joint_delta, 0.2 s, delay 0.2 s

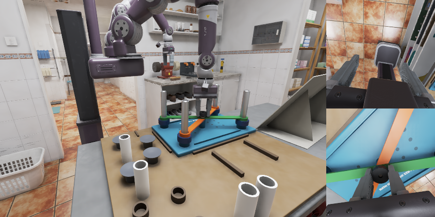R joints 38 48 14 114 1 3 -100, 316 -387 951, -1 0 -100, -88 48 1, 34. L joints -1 22 15 105 0 39 1, 438 180 1137, 0 0 -100, 0 -100 0, 94. Torso joints 874. Base. Camera -108 -884 1192, 40 86 -32, 90 -43 -2

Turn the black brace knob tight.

R500502498498505503573466 L500501500499500500500500 B500500500
